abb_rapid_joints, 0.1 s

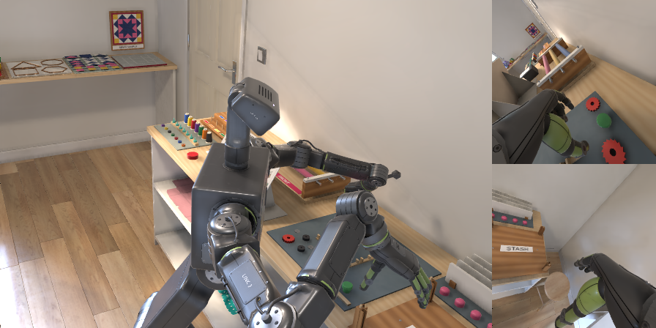R joints 96 69 -62 129 -101 98 -120, 402 -269 1171, 0 0 -100, 100 -8 0, 96, tips 15 -12 123, 21 106 124, 4 106 125, -13 107 122, -28 104 102. L joints 52 60 -57 72 41 -105 126, 440 573 891, 2 4 -100, 50 -87 -3, 46, tips 15 -4 124, 15 -87 123, 6 -43 74, -10 -40 66, -22 -39 60. Torso joints 460. Base. Camera 151 -1126 1857, -8 89 -44, 99 12 6
T_ROB_R: MoveAbsJ [96.1,69.1,-62.4,129.1,-100.9,97.9,-119.7], vmax, fine, tool0;
T_ROB_R: g_MoveTo 96.0;
T_ROB_R: Set_thumb [15.0,-12.1,123.1];
T_ROB_R: Set_index [21.1,105.7,124.2];
T_ROB_R: Set_middle [4.0,106.3,125.3];
T_ROB_R: Set_ring [-12.5,106.7,121.6];
T_ROB_R: Set_little [-28.1,104.4,102.2];
T_ROB_L: MoveAbsJ [52.2,60.2,-57.2,72.4,41.1,-105.4,125.6], vmax, fine, tool0;
T_ROB_L: g_MoveTo 45.7;
T_ROB_L: Set_thumb [15.3,-4.5,123.7];
T_ROB_L: Set_index [15.4,-87.0,122.6];
T_ROB_L: Set_middle [6.0,-43.3,74.4];
T_ROB_L: Set_ring [-9.7,-40.2,66.1];
T_ROB_L: Set_little [-21.6,-38.7,59.9];
Set_torso [460.4];
Set_base [0.0,0.0,0.0];

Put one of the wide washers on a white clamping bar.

T_ROB_R: MoveAbsJ [96.1,69.1,-62.3,129.2,-100.9,97.9,-119.6], vmax, fine, tool0;
T_ROB_R: Set_thumb [14.9,-12.0,123.1];
T_ROB_L: MoveAbsJ [53.7,54.9,-59.0,73.4,37.7,-105.1,122.6], vmax, fine, tool0;
T_ROB_L: g_MoveTo 31.8;
T_ROB_L: Set_thumb [15.8,-15.0,108.4];
T_ROB_L: Set_index [15.9,-76.4,108.0];
T_ROB_L: Set_middle [6.0,-43.3,74.3];
T_ROB_L: Set_ring [-9.7,-40.2,65.8];
T_ROB_L: Set_little [-21.4,-38.6,60.0];
Set_base [0.0,0.1,0.0];
